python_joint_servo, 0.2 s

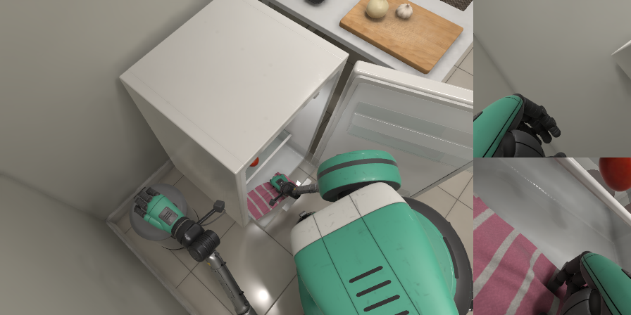R joints 17 11 4 36 -64 -20 118, 266 -429 101, -9 2 -100, 51 -86 -6, 16, tips 16 26 123, 16 70 124, 6 44 68, -10 40 60, -21 39 54. L joints 78 -3 -48 89 8 -43 27, 691 -209 804, 55 -46 -70, -54 44 -72, 20, tips 15 -29 125, 21 -64 125, 4 -64 125, -12 -65 122, -28 -68 109. Torso joints 21. Camera 425 42 1637, 2 -40 -92, -100 5 -5
right.servo_j([0.289, 0.200, 0.077, 0.624, -1.118, -0.352, 2.053])
right.gripper.move(0.016)
right.move_thumb(0.016, 0.026, 0.123)
right.move_index(0.016, 0.070, 0.124)
right.move_middle(0.006, 0.044, 0.068)
right.move_ring(-0.010, 0.040, 0.060)
right.move_little(-0.021, 0.039, 0.054)
left.servo_j([1.357, -0.050, -0.845, 1.551, 0.136, -0.750, 0.474])
left.gripper.move(0.020)
left.move_thumb(0.015, -0.029, 0.125)
left.move_index(0.021, -0.064, 0.125)
left.move_middle(0.004, -0.064, 0.125)
left.move_ring(-0.012, -0.065, 0.122)
left.move_little(-0.028, -0.068, 0.109)
torso.move(0.021)

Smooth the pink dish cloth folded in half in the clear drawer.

right.servo_j([0.295, 0.200, 0.077, 0.611, -1.113, -0.344, 2.049])
right.gripper.move(0.018)
right.move_thumb(0.016, 0.024, 0.124)
right.move_index(0.016, 0.072, 0.125)
right.move_middle(0.006, 0.044, 0.066)
right.move_ring(-0.010, 0.041, 0.060)
right.move_little(-0.021, 0.040, 0.054)
left.servo_j([1.358, -0.051, -0.845, 1.550, 0.136, -0.750, 0.474])
left.move_thumb(0.015, -0.029, 0.124)
left.move_middle(0.004, -0.064, 0.126)
left.move_ring(-0.013, -0.065, 0.122)
